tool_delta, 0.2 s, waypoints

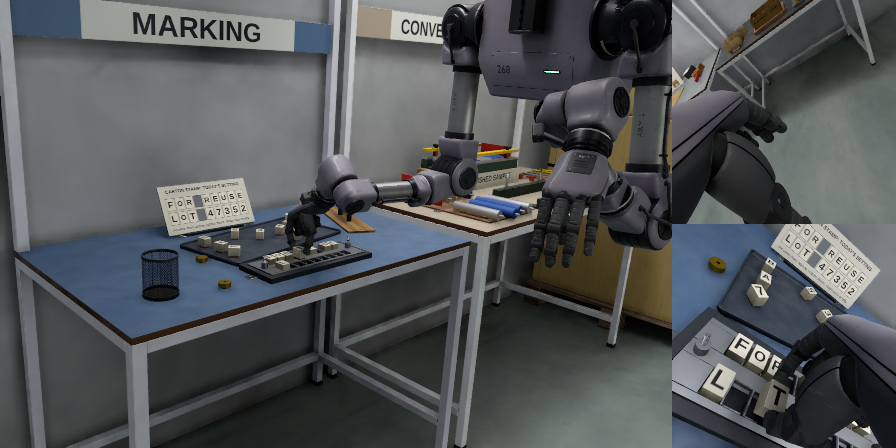R -63 442 1423, 0 100 0, -65 0 76, 13, tips 15 27 124, 22 65 125, 5 45 63, -12 43 56, -28 40 51. L 322 240 838, 0 100 0, 53 1 85, 96, tips 15 12 123, 26 -105 124, 5 -106 125, -16 -106 122, -40 -102 103. Base. Camera 501, 1 26 97, 100 -5 0

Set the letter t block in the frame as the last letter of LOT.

R500500504500500500487t503513497i499488496m500500500r500500500l500500500 L500500500t500500500m500500500 B500500500
